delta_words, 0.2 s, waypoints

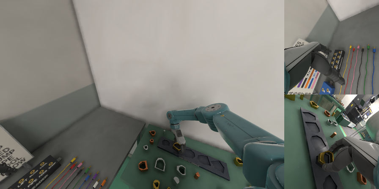R 249 639 389, 0 100 0, 21 0 -98, 49, tips 16 12 124, 24 75 125, 6 79 125. L -471 433 113, 0 100 0, 42 0 -91, 96, tips 15 12 123, 21 -106 124, 4 -106 125. Base. Head -25 30. Camera 690, 0 50 87, 100 0 0

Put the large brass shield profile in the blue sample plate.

R right 1 down 1 away 1 tipaway 0 close 15t500522497i499489498m500491498 L right 0 B500500500 E501501
